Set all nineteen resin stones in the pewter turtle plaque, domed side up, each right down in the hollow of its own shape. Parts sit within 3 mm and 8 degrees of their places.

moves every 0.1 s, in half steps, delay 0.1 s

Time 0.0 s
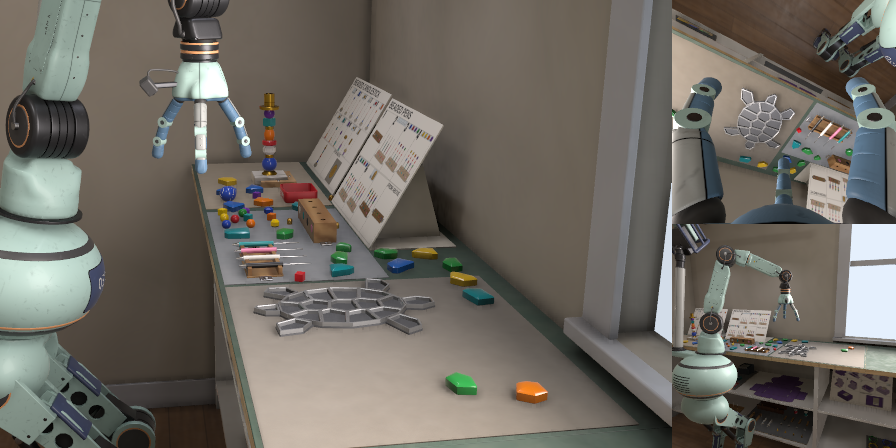C515 R445573614501600499488501599142t500418647i571541647m429541647e389485676

hold
R500494500
R500480500e500482500
R502464500e500462500
R504452501e498452500
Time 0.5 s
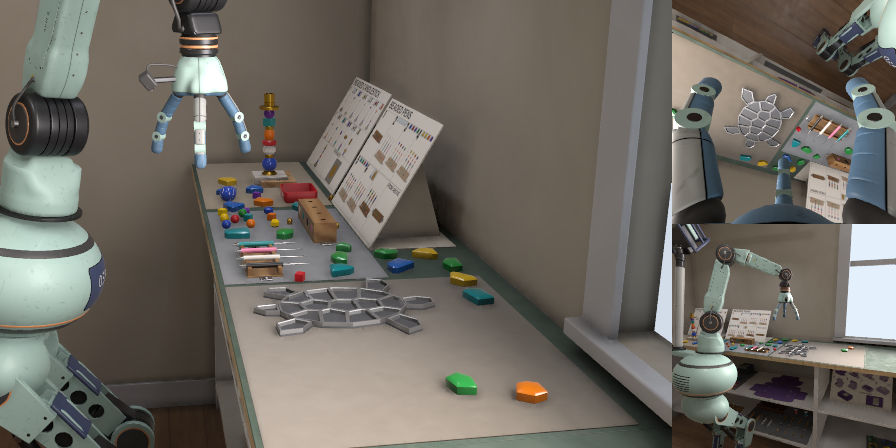C515 R445570614501600499488501599142t500418647i571541647m429541647e389484676

R504448501500500500500e498452500
R502452500e498452500
R500456500e499452498
R500462500e499452496
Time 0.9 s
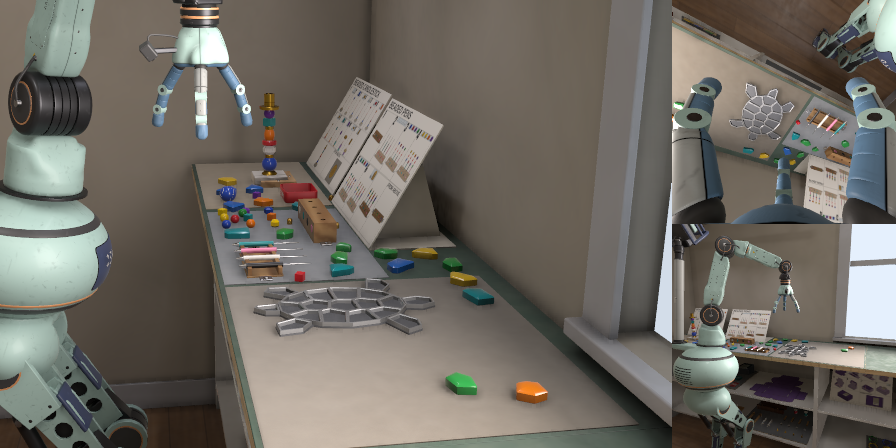C515 R446559614501600499488501599142t500418647i571541647m429541647e388473676

R500468500500500500500e501452494
R498480500e502456492
R496496499
R498504500500500502500
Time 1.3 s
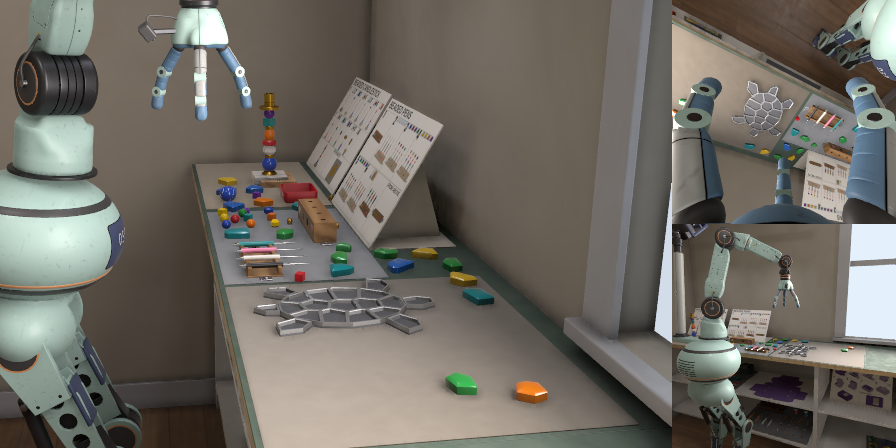C515 R446553614501600499488501599142t500418647i571541647m429541647e388463675

hold
hold
R500496500
R506500501t500508500i493496500m507496500
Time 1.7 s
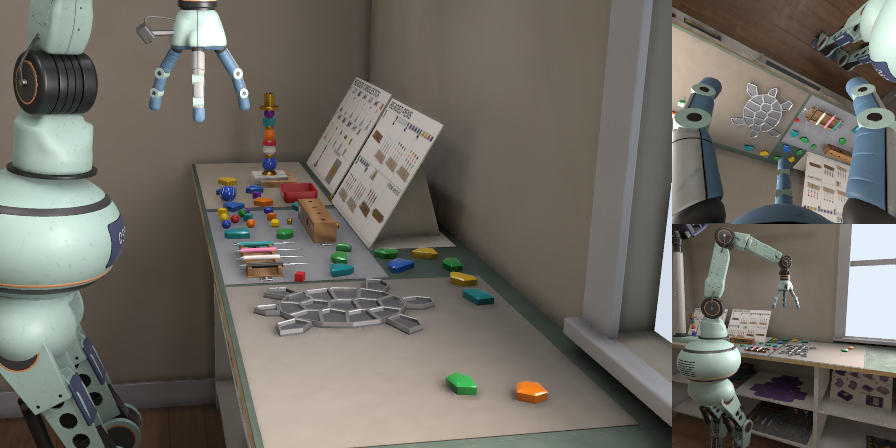C515 R445553614500600499488501599142t500418647i571541647m429541647e389463674

R509506506500504500500t500512500i490494500m510494500
R517516515500512500500t500511500i490494500m510494500
R538532530500524500500t500509499i491495499m509495499
R559548546500534500500t500506500i491495500m509495500
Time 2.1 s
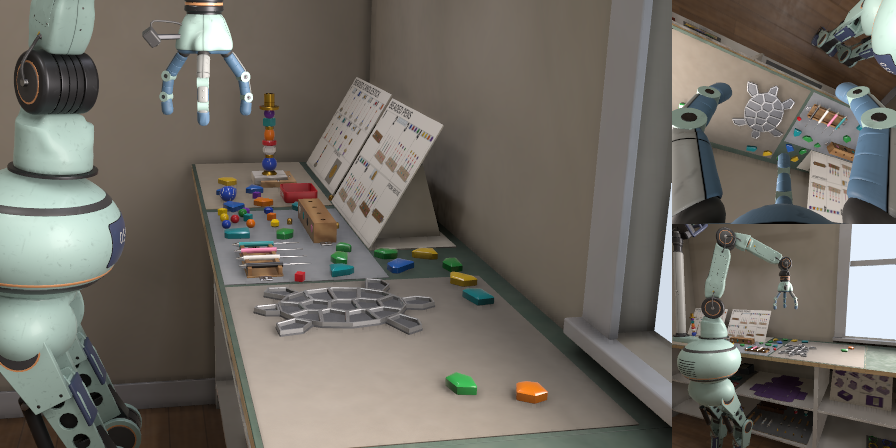C515 R448556616500600499494501600124t500430647i561535647m440535647e390463674

R568560556500542500500t500505500i490495500m510495500
R573566562500546498500t500505500i490494500m510494500
R575566562500546498500t500507500i490494500m510494500
R575564562500546498500t500508500i490494500m510494500
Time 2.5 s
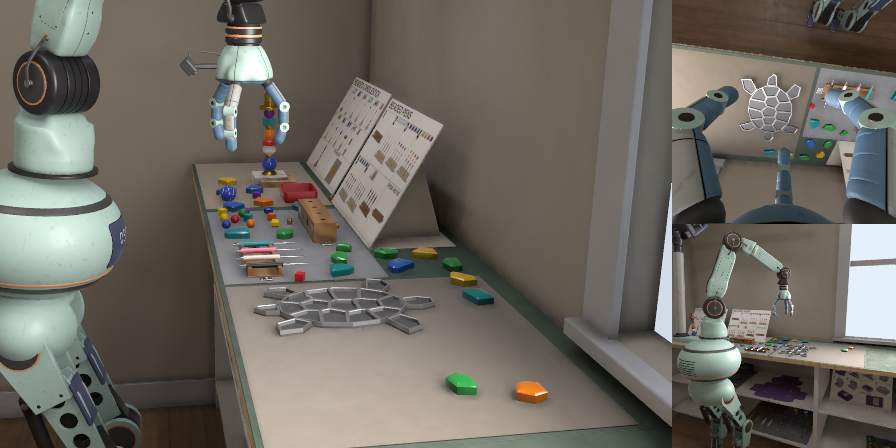C515 R463569628500600499525501597102t500437647i549529647m451529647e398465672

R577566563500548498500t500508500i490494500m510494500
R576564560500546498500t500508500i490494500m510494500
R575566562500546498500t500508500i496498500m504498500
R576566560500546498500t500509500i495497500m505497500
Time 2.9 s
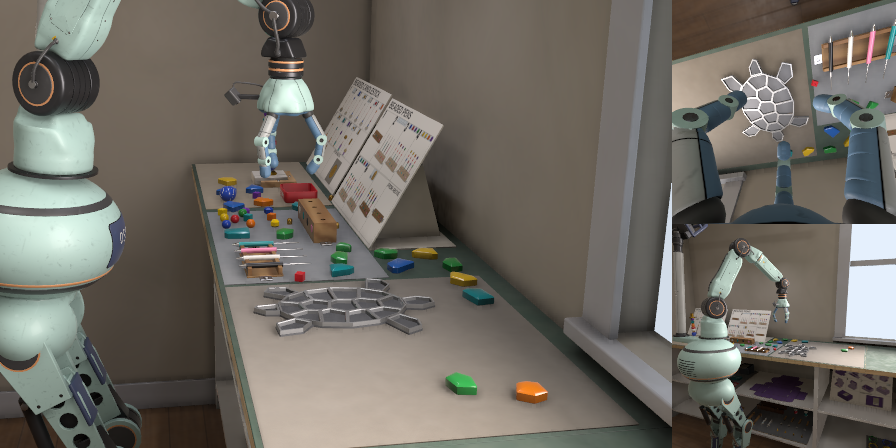C515 R480584642500600499557501582078t500447647i538522647m462522647e412472671

R576566560500546498500t500510500
R576566560500546498500t500501499i496498499m504498499
R577566563500548498500t500511498i483490495m517490495
R578564561500546498500t500505500i499500500m501500500
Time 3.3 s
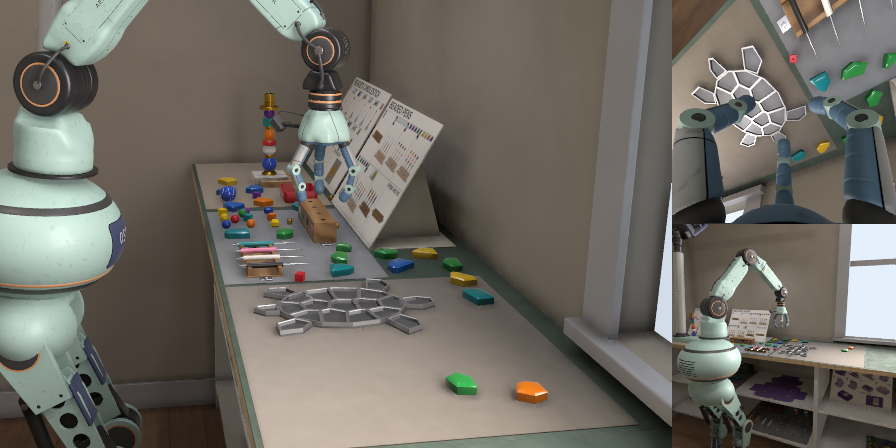C515 R496598655500600499582501558067t500455646i534520646m466520646e427482673

R576566560500546498500t500513498i488493497m512493497
R576566560500546498500t500500501i508505502m492505502
R576566560500546498500
R578566561500546498500
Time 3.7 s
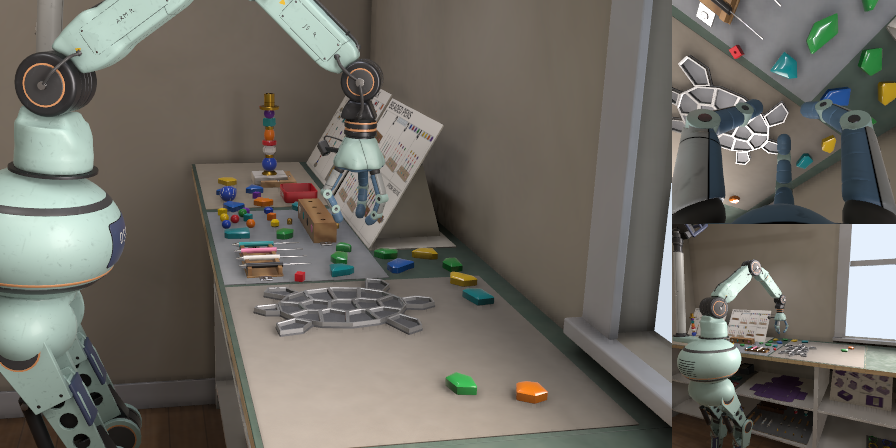C515 R513613669499600499596501526051t500464646i528516645m472516645e442496678

R578566561500546498500i504502501m496502501
R572564557500544498500
R561560546500536498500
R545552534501528496500
